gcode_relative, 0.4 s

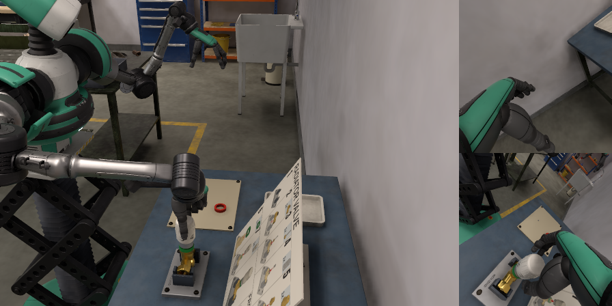R 483 -324 150, 0 0 -100, -20 98 0, 56, tips 15 11 124, 24 82 126, 6 82 125, -10 41 63, -22 40 56. L 419 423 299, 0 0 -100, -100 0 0, 96, tips 15 12 123, 21 -106 124, 4 -106 125, -13 -107 122, -28 -104 102. Base. Camera 666 -1027 726, -10 87 -48, 99 11 0

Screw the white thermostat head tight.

T1 G91 G1 X0.7 Y1.6 Z0.8 A0.1 B0.4 C46.5 S55.6
T1 M100 (ring) 0.1 -0.1 1.5
T1 M100 (little) -0.2 -0.1 1.5
